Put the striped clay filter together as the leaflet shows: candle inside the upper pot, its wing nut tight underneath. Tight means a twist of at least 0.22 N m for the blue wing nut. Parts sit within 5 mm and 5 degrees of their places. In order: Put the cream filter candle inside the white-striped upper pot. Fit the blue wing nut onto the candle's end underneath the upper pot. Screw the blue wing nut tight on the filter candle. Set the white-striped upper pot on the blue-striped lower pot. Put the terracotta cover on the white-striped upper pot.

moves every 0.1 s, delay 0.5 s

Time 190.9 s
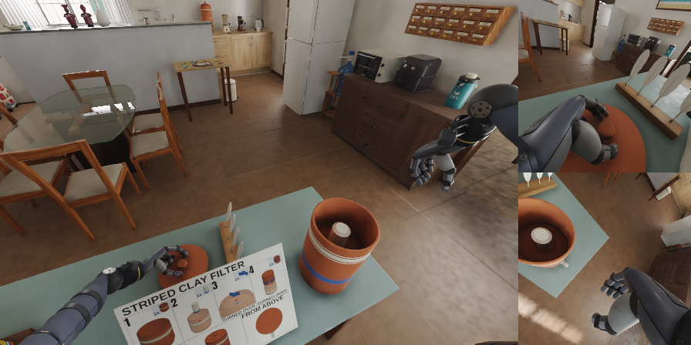C542 R612596347533589468465543583042t516518624i521575625m504575625r488576622l472578609e632554269 L427692338577564501501500400051t515486624i524421625m506420625r490460566l479460560e398618249 E488541

Lt500497500i500505500m500504500
Lt500496500i500505500m500504500
Li500505500m500504500
Lt500496500i500505500m500504500
Lt500501500i500503500m500500501
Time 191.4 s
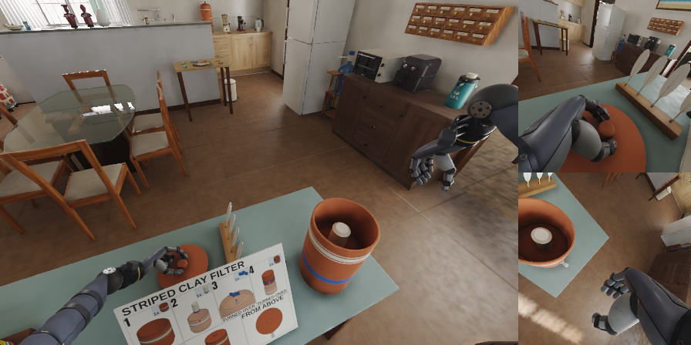C542 R612596347533589468465543583042t516518624i521575625m504575625r488576622l472578609e632554269 L427692338577564501501500400037t515479624i524428625m506427625r490460566l479460560e398618249 E488541

Lt501490498i499505499m500504499r500500499l500500499
Lt502480495i499509497m500509497r500500497l500500497
Lt503471490i498513495m499513494l501500497
L500494500t502473491i498513495r500500497
L500483500t502476493i498513496m499512496r500500497l501499498
L499469501t502480494i499511497m500511497l500500498
L499459501t504477493i499512497m500512496r500500497l500500498
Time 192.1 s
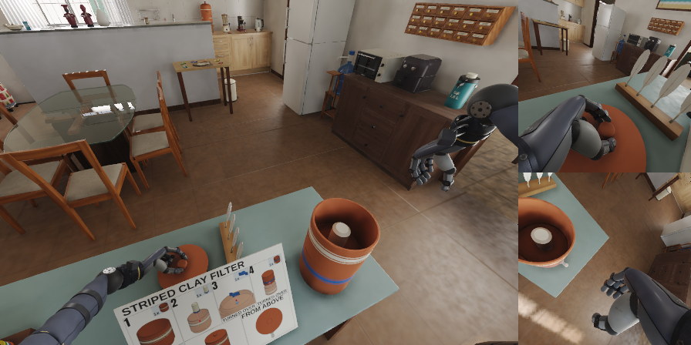C542 R612596347533589468465543583042t516518624i521575625m504575625r488576622l472578609e632554269 L427691338577564501501500400027t515475624i524435626m506431625r490460566l479460559e398618249 E488541

L500454500t505474491i498513496m500513495r500500497l500500498
L500450500t506472490m500514494l500499498e471474491
L504448500i498513495r500499497l500499498e471470494
L509446500500501499500l500499498e475469497
L517448499
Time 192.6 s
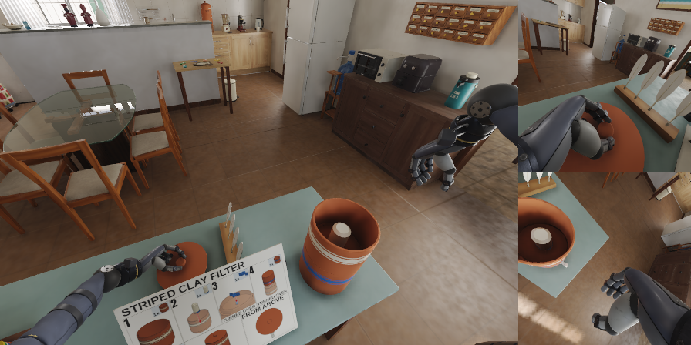C542 R612596347533589468465543583042t516518624i521575625m504575625r488576622l472578609e632554269 L427683337576565501501500400025t513474624i524436625m506432625r490460561l479460555e390613244 E488541

L525450500500502500500m500514495r499499499l500499499
L532453500
L535455500500502500500
L537458499500503499500r500498499
L538459500500503499500e497479518
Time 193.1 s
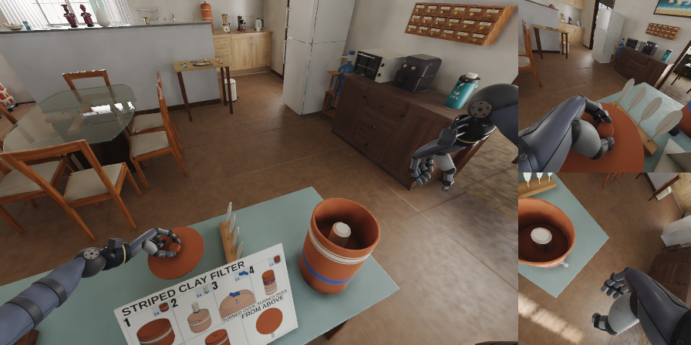C542 R612596347533589468465543583042t516518624i521575625m504575625r488576622l472578609e632554269 L430656338577564500501500400024t513474624i524437625m506432625r491459557l478459552e376598240 E488541

L539460500e500480521
L539460500500502500500t507472490e503484522
L541462499500503499500e507489523
L542464500500503499500
L544466500
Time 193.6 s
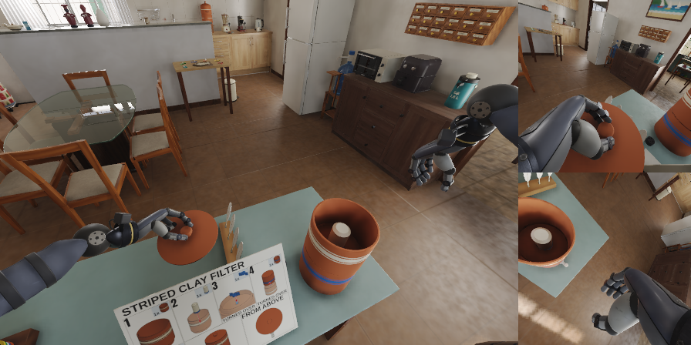C542 R612596347533589468465543583042t516518624i521575625m504575625r488576622l472578609e632554269 L448633338576564497496500400024t513473624i524437625m506432625r490458556l478458551e371585248 E488541

R500500499 L545468499500502500500
L547470499500503500500
L548472500500503500500
L549476500500503499500e528498533
L551479500500503499500e533497534
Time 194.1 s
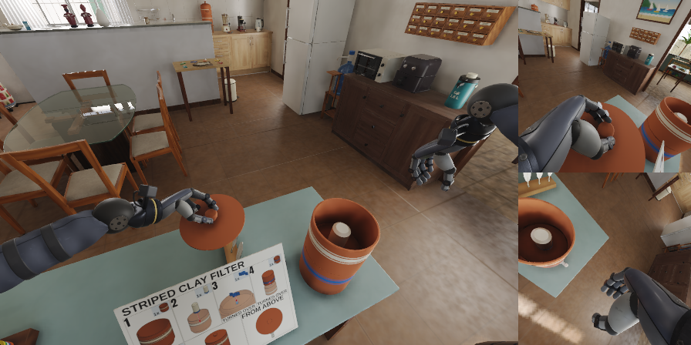C542 R612596347533589468465543583042t516518624i521575625m504575625r488576622l472578609e632554269 L470613338576564494492500400024t515474624i524436625m506433625r490457556l478458551e376580261 E488541

L552482499500503500500e536499532
L552485499501503500500e539499530
L552489499501503500500e541500527
L553494499500503500500e544501525
L554499499500503500500e545502521
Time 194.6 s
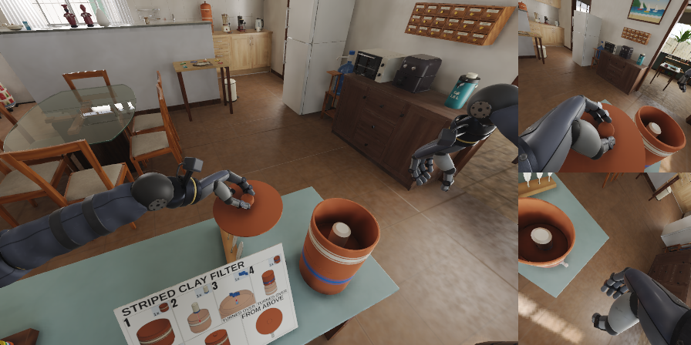C542 R612596347533589468465543583042t516518624i521575625m504575625r488576622l472578609e632554269 L497599338576564489486500401024t515474624i524436625m506433625r490457556l478458551e390579278 E488541

L553504499500503500500e547504517
L552508499e547505513
L551510499501502499500e546504510
L546512499501503499500e542499508
L539516499e534492507
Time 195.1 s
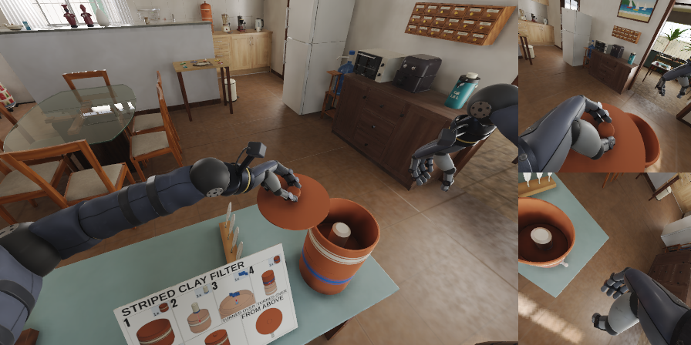C542 R612596347533589468465543583042t516518624i521575625m504575625r488576622l472578609e632554269 L526594338575564485480500402024t515474624i524436625m506433625r490457556l478458551e414579293 E488541

L527518499500501500500e524490505
L513519499500501500500e513495502
L502515500e504501500
L498507500e500501500
Le500501500
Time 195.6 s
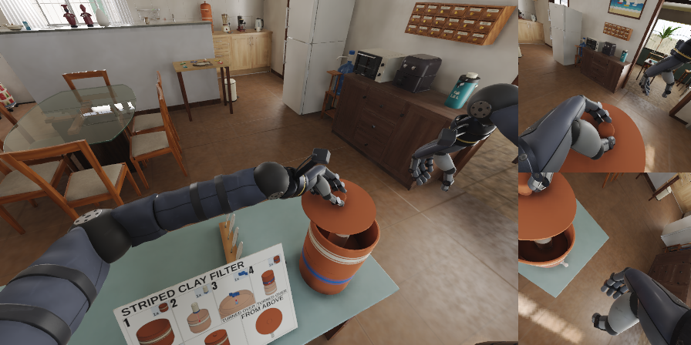C542 R612596347533589468465543583042t516518624i521575625m504575625r488576622l472578609e631554269 L554600337574564481475500403024t515474624i524436625m506433625r490457556l478458551e437579298 E488541

hold
L499498499
L499502499500500501500
L499511499498500503500t507472490i497514496
L499516499498500503500
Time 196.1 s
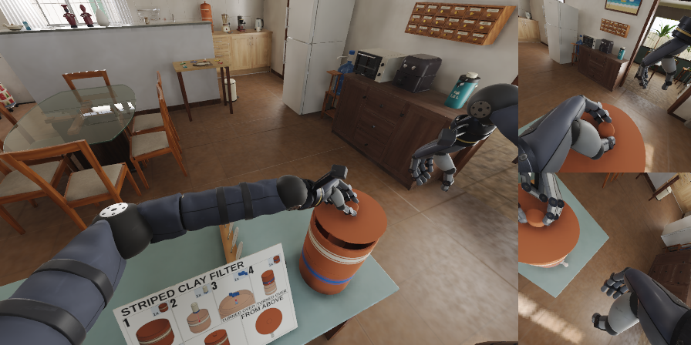C542 R612596347533589468465543583042t516518624i521575625m504575625r488576622l472578609e632554269 L560608337574564480474500403024t515474624i524436625m506433625r490457556l478458551e441578299 E488541

L500514499499500502500
L499511499499500501500
L499509499
L499506499
hold
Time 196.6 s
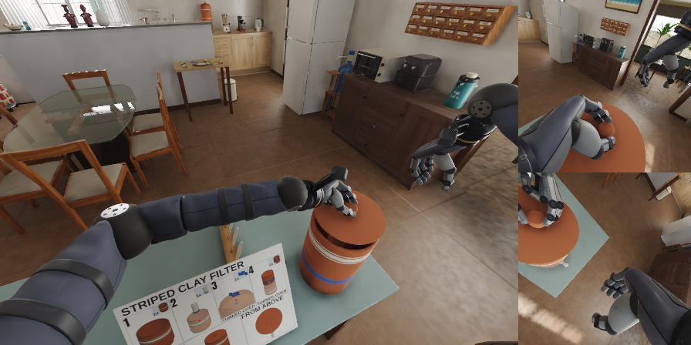C542 R612596347533589468465543583042t516518624i521575625m504575625r488576622l472578609e631554269 L560611337572566479474498403024t516474624i524436625m506433625r490457556l478458551e442580299 E488541

hold
hold
Lt504472490
hold
L499499499
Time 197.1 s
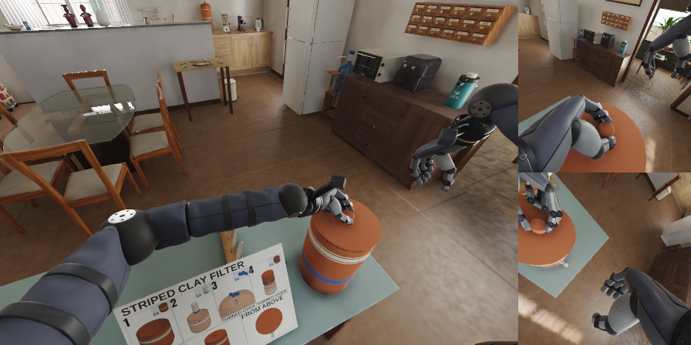C542 R612596347533589468465543583042t516518624i521575625m504575625r488576622l472578609e632554269 L560617337572566478474497404024t516474624i524436626m506433625r490457556l478458551e442582298 E488541

hold
hold
L499500499t503485496i499507498m500507497
Lt500499500i500501500m500501500
Lt500502500i500498500m500499500
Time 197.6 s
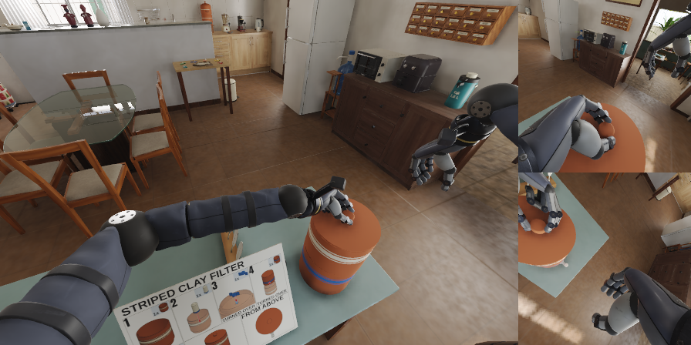C542 R612596347533589468465543583042t516518624i521575625m504575625r488576622l472578609e632554269 L560617337572566478474497403024t515474624i524436626m506433625r490457556l478458551e442582298 E488541

Lt500503500i500497500m500497500
L500500499t500503500i500496500m500496500
Lt500506500i500490500m500492500r500501502l500501501
Lt500512500i500485500m500484500r500503503l501502505
Lt500510500i500488500m500488500r500501505l500501503
Lt500506500m500493500r500501503l501502504
Lm500501500r500499505l501502503
Lm500503500r500501505
Lr500501505l500500502
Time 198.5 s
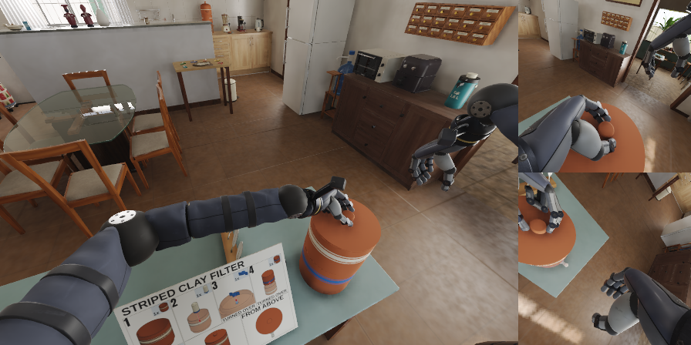C542 R612595347533589468465543583042t516518624i521575625m504575625r488576622l472578609e632554269 L560617337572566478474496404038t515480625i524428626m506426625r490457557l478459552e443582298 E488541

L498495500e498493502
L496487501l500500501
L491478502l500500501
L486472503
L479470506
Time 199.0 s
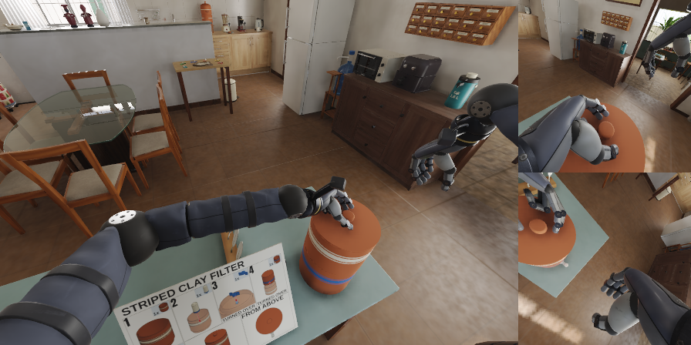C542 R612595347533589468465543583042t516518624i521575625m504575625r488576622l472578609e632554269 L560617337572566478474496404055t515488625i524419626m506418625r490459564l479462558e443582298 E488541

L473471508
L470475509e474481501
L471480509e476482500
L475485508
L481489505
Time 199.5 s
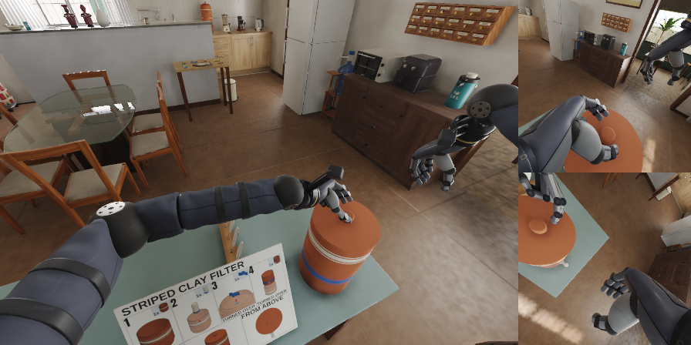C542 R612596347533589468465543583042t516518624i521575625m504575625r488576622l472578609e632554269 L555607338572566478474496403054t515488625i524419626m506419625r490460566l478461559e436575300 E488541

L488493503
L495498501
hold
hold
L500500500
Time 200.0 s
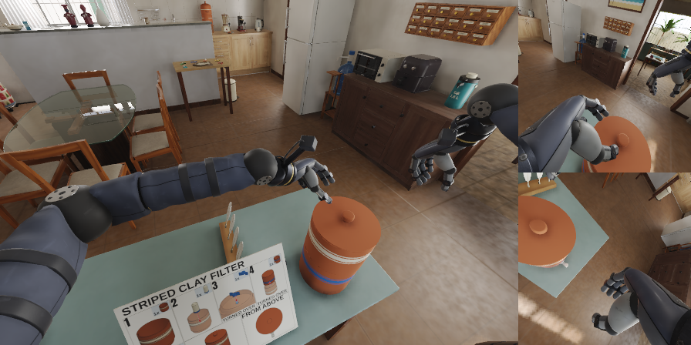C542 R612595347533589468465543583042t516518624i521575625m504575625r488576622l472578609e632554269 L541596343572566478474497403054t515488625i524419626m506419625r490460566l478461559e424567299 E488541

hold
hold
hold
hold
hold
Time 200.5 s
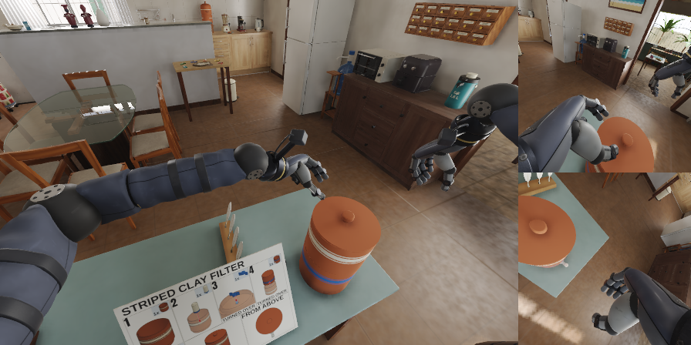C542 R612596347533589468465543583042t516518624i521575625m504575625r488576622l472578609e632554269 L539595343572566478474496403054t515488625i524419626m506419625r490460566l478461559e423567299 E488541

hold
hold
hold
hold
hold
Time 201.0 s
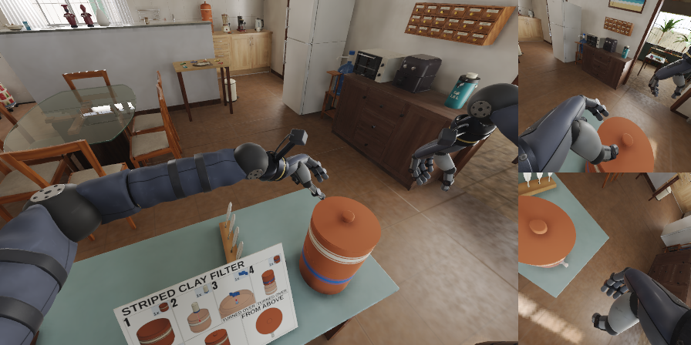C542 R612595347533589468465543583042t516518624i521575625m504575625r488576622l472578609e632554269 L539595343572566478474496404054t515488625i524419626m506419625r490460566l478461559e423567299 E488541

done
